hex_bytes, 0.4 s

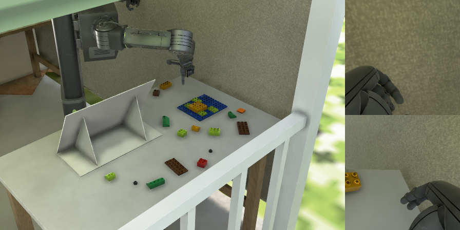R 61 1001 1877, -1 100 -2, 20 2 98, 78, tips 13 -6 104, 20 85 105, 5 85 105, -9 34 56, -18 33 50. L -226 805 2404, 26 94 22, -74 34 -58, 9, tips 14 -24 91, 14 -55 92, 5 -37 62, -8 -34 56, -18 -33 50. Base. Camera 1077, 0 55 84, 100 0 0

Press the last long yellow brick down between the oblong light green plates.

B9B8CB8758027F8C9208A8008008008008008008008008008008008008008008008088037F9800800800E53800800800800800800800800800800800800800800800800800800
